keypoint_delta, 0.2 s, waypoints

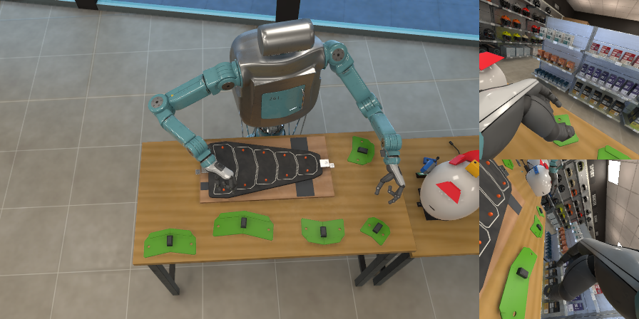R -91 1570 712, 7 87 -49, 89 -27 -36, 30, tips 15 16 124, 15 77 125, 6 44 74. L 550 1584 683, -54 58 -61, -77 -5 63, 29, tips 15 -16 124, 15 -77 125, 6 -43 75. Base. Camera 2601, -2 88 48, 100 2 0

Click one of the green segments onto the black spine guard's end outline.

R487530518479480472478497490t500501499i500500500m500500500 L490538427533546525526542531t500499499i500500500m500500500 B500500500
